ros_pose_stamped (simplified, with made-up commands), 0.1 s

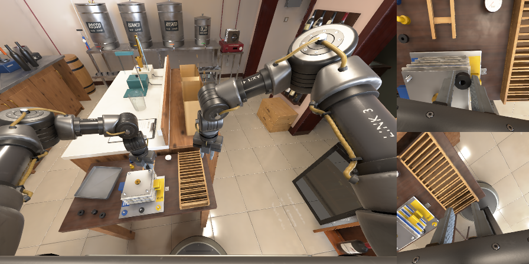R 465 -37 1121, 0 0 -100, -26 -97 0, 30. L 485 262 991, 0 0 -100, -12 -99 0, 25. Base. Head 0 46. Camera 132 0 1615, 70 0 -72, 0 -100 0
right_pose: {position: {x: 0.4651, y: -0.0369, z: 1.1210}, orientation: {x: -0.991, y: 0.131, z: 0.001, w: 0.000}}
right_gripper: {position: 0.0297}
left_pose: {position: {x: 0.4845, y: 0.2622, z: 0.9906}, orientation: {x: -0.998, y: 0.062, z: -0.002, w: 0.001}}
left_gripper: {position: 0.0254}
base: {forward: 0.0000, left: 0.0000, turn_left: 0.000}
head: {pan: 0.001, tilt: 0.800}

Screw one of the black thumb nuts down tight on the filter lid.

right_pose: {position: {x: 0.4646, y: -0.0368, z: 1.1213}, orientation: {x: -0.991, y: 0.131, z: 0.001, w: 0.000}}
left_pose: {position: {x: 0.4767, y: 0.2633, z: 0.9874}, orientation: {x: -0.998, y: 0.062, z: -0.002, w: 0.001}}
left_gripper: {position: 0.0002}
head: {pan: 0.000, tilt: 0.800}
